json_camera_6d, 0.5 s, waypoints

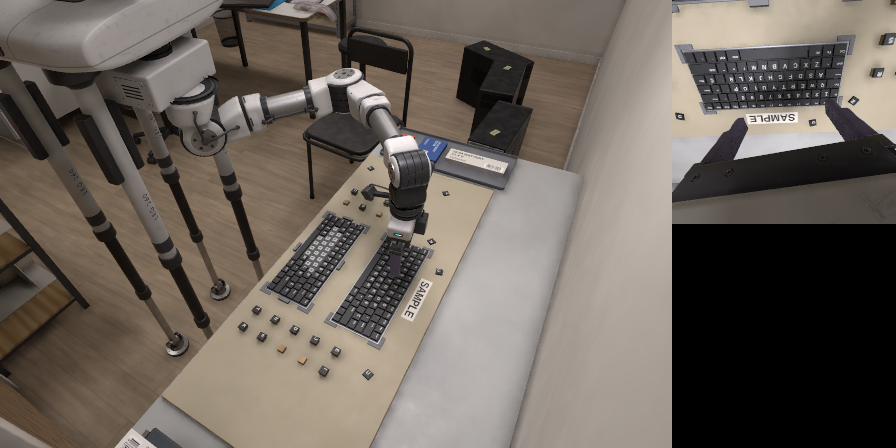R 145 58 908, 5 71 71, 35 -68 65, 109. Base. Camera 807, -5 -70 -71
{"arm": {"position": [0.145, 0.058, 0.908], "rotation": [-0.937, -0.211, 0.278, 0.345, -0.676, 0.651], "gripper": 0.109}, "base": [0.000, 0.000, 0.000]}

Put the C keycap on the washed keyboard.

{"arm": {"position": [0.200, 0.074, 0.937], "rotation": [-0.856, 0.395, -0.334, -0.515, -0.589, 0.623], "gripper": 0.031}, "base": [0.000, 0.000, 0.000]}
